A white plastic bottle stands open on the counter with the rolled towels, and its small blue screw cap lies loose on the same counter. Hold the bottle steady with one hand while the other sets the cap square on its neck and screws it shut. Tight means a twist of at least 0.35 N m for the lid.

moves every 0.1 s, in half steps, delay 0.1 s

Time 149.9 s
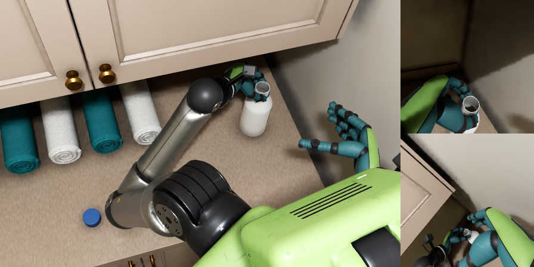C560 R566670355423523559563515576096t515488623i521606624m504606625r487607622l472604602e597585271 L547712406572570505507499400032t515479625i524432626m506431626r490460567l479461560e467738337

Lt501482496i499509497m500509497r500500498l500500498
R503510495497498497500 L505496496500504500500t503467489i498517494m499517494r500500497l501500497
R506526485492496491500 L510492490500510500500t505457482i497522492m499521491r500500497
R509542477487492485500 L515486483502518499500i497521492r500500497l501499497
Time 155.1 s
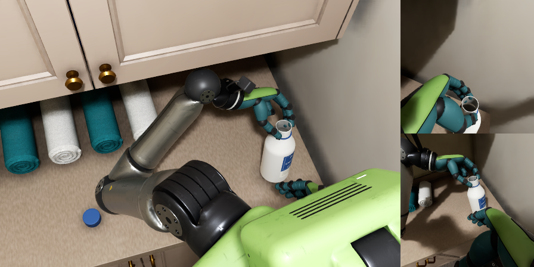C560 R550704326431573502528525593096t515488623i521606624m504606625r487607622l472604602e592587278 L555705373556565449435496424027t516476624i524434626m506433625r490457556l478458551e462732344

R567510522517508489500e533510512 L487492462493528495500
R575520519511514491500e555520520 L494490458493528495500
R574526515503518495500e565524519 L500490456493528495500
R562530506494520499500e553522514 L507486455493528495500
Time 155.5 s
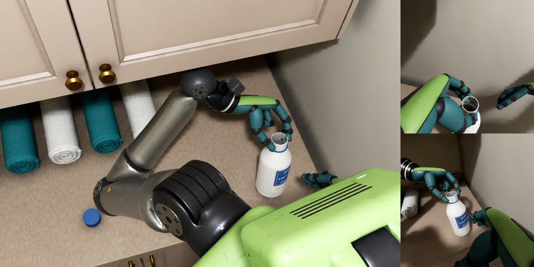C560 R564706331437577514536513592096t515488623i521606624m504606625r487607622l472604602e598589279 L553703363546561435421496439027t516476624i524434626m506433625r490457556l478458551e461732343

R550528501488522502500e527514511 L513482453493526495500
R533522499488518502500e501506507 L522480448492526496500
R516512497490514500500 L528480449492526496500
R506506498 L528482459493522495500
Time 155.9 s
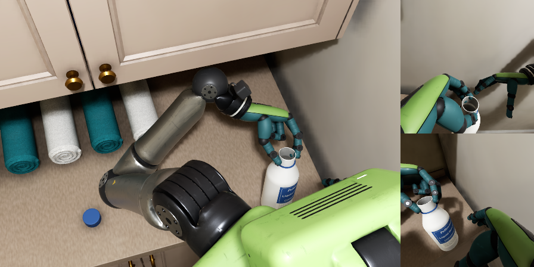C560 R574712331438577517549520585096t515488623i521606624m504606625r487607622l472604602e606592281 L556700352534556424410496457027t516476624i524434626m506433625r490457556l478458551e464732347

L523484468496516495500
L513490484
R500500500 L503496495
hold
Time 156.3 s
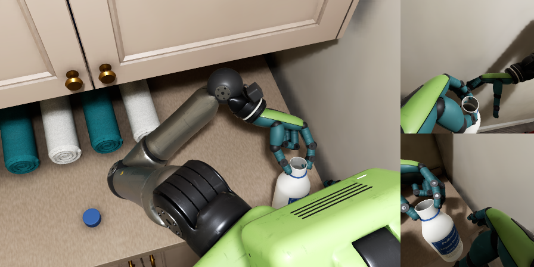C560 R574712331439577517550521584096t515488623i521606624m504606625r487607622l472604602e604592282 L559697346528554420406497466027t516476624i524434626m506433625r490457556l478458551e468731353

hold
L503498500497500500500t504458481i497522491m499521490
L516490492496500498500
L534484482496500498500
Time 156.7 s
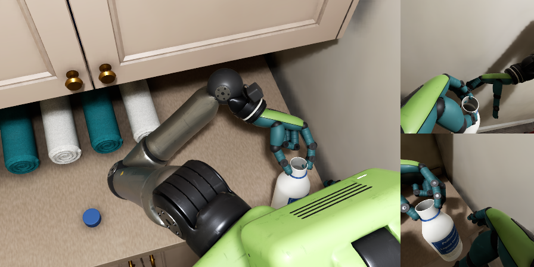C560 R574712331439577517550521584096t515488623i521606624m504606625r487607622l472604602e604592282 L560697346528553420406497466027t515476624i524434626m505433625r490457556l478458551e468732353

L545480476496500495500
L545478476496498495500
L542480479
Rt500502501i500498501m500497500r500497500l500498501 L534486482
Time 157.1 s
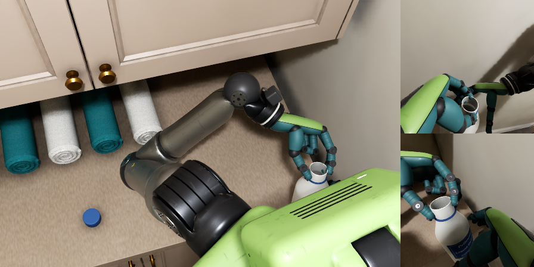C560 R574712331439577517550521584096t515488623i521606624m504606625r487607622l472604602e604592282 L569692341529550419406499465027t515476624i524434626m505433625r490457556l478458551e475732358

Rt500505501i500495501m500495500r500495500l500497502 L524490488499500498500
Rt500504501m500495500r500495500 L515494493
Rt500506501i500494500m500495500r500495500 L507498496
Rt500506500i500495500m500495500r500495500l500497502
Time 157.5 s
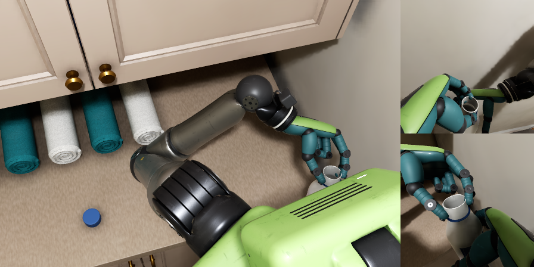C560 R574712331439577517550521584094t515492624i521600625m504601625r488601622l472602604e604592282 L574691338529550419406499466027t515476624i524434626m505433625r490457556l478458551e480731362

Ri500495500m500495500r500495500l500496502
Rt500504500i500495500m500495500r500495500
Rt500505500i500495500m500495500r500495500l500498501
Rt500505500i500495500m500495500r500495500l500498501
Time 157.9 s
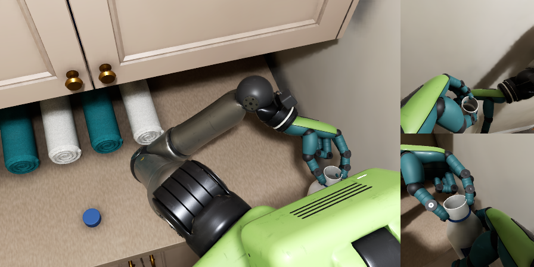C560 R574712331439577517550521584080t515499624i521593625m504595625r488595622l472598606e604592282 L574691338530550419406499465027t515476624i524434626m505433625r490457556l478458551e480731362

Rt500505500i500499500m500495500r500495500l501498501
Rt500505500m500495500r500495500l501497501
Rt500505500m499500500r500495500l500496502
Rt500505500m500501500r500495500
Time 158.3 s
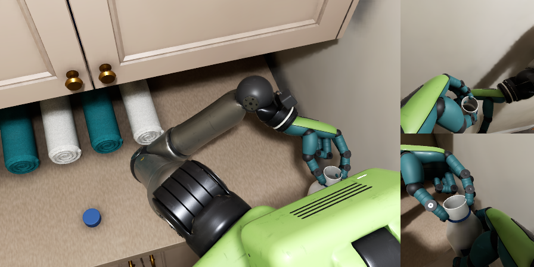C560 R574712331439577517550521584070t515506624i521591625m504590625r488588622l473594607e604592282 L574691338530550418406499466027t515476624i524434626m505433625r490457556l478458551e480731362

Rt500504500r499500500l500495502
Rt499500500i500499500l500493501
Rt500516499i500491501m500495500r500498500l500496501
Rt502532495i500482500m500490499r501496500
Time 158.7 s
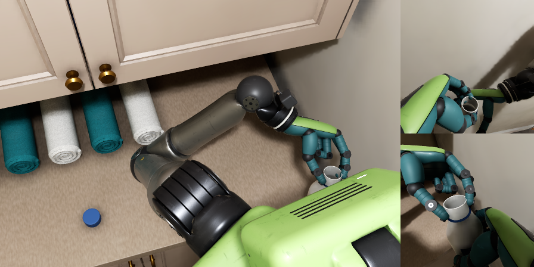C560 R574712331439577517550521584068t515508624i521591625m504592625r487588622l472587609e604592282 L574691338529550418406499466027t515476624i524434626m505433625r490457556l478458551e480731362

Rt504544488i499475498m500486498r501493500
Ri499476498
Rt503543487i499474497m500485498l501498500
Rr500493500 Lt504466488i497518494m501518493
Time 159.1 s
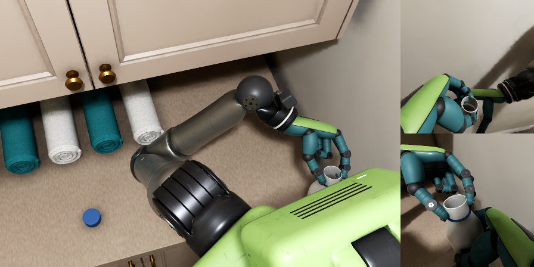C560 R574712331439577517550521584063t515512625i521589626m504590625r487588622l472587609e604592282 L574691338530550418406499466027t515476624i524434626m505433625r490457556l478458551e480731362

Rt503543487 Lt501486497i499507498m500507498
Rr501493500 Lt500501500i500499500m499500500
Lt500501500i500499500m499499500
Lt500501500i500499500m500498500
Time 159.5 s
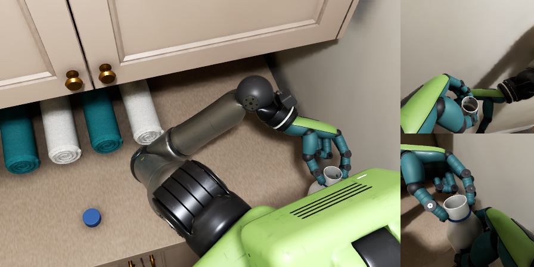C560 R574712331439577517550521584063t515512625i521589625m504590625r487587622l473586609e604592282 L574691338529550418406499466031t515478624i524432626m504431626r490457556l478458551e480731362

Lt500501500i500498500m500498500
Lt500504499i500495499m500495499r500501501l500500501
Lt500508499i499489499m501491499r500502504l500501504
L498502501t501511500i499486499m501486500r500501503l500501503
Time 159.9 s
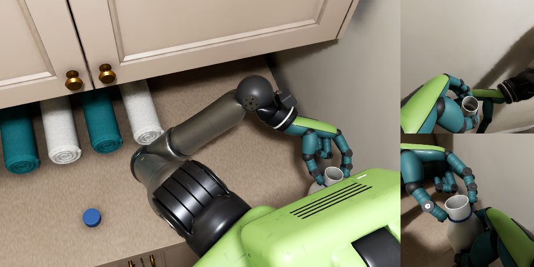C560 R574713331439577517550521584063t515512625i521589625m503590625r487587622l473586609e604592282 L574691338530550418406499465038t514481624i524428625m504427625r490457556l478458551e480731362

L487514513500496497500m501490500r500501506l501502505
L470528527502494496500i500496500m501496500l500500503
L451542532503492495500r500500504l500500503
L438552532506490495500r500500502l501500502
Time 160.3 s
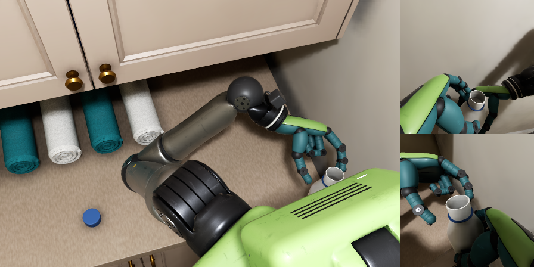C560 R574712331439577517550521584063t515512625i521589625m503590625r487587622l473586609e604592282 L570695342533550420407502463059t515490624i524416625m506416625r490459563l478460557e475732357

L431556526509490495500r500500502l501500501
L427556515509492498500l501500501
L424554508511494501500
L423550504513496503500r500501501l500501501
